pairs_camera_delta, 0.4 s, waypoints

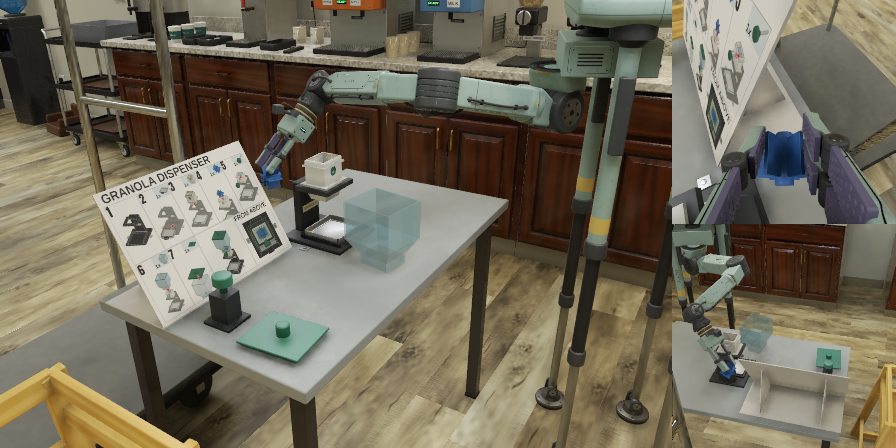R -174 -155 1540, -58 82 -2, -50 -33 80, 33. Base. Camera 686, -4 -91 -42

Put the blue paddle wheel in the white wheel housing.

position x=+34 y=-58 z=-31 rotation rx=+1.0 ry=+24.0 rz=+11.1 grip=-32 | base forward=+0 left=+0 turn_left=+0.0
